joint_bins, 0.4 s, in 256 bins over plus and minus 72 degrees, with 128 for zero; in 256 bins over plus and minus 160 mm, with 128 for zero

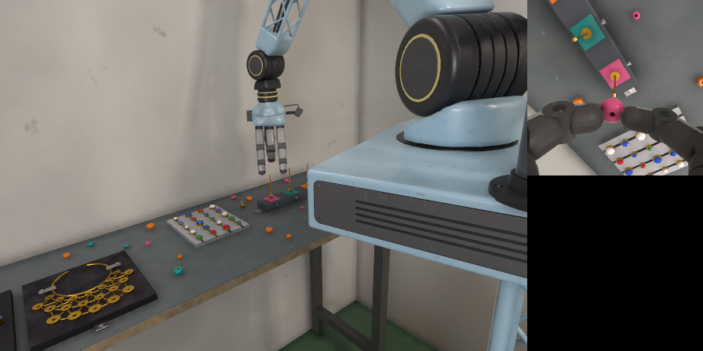R joints 39 36 20 115 -22 32 -134, 604 -234 165, 1 -1 -100, -64 76 -1, 15, tips 0 -23 158, 30 95 177, 0 15 160, -30 94 176. Torso joints 610. Base. Camera -55 582 457, 62 -72 -31, -77 -63 -7

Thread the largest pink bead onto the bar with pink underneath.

128 129 128 128 127 128 127 0 128 128 128 128 128 128 128 128 128 128 128 128 128 128 128 128
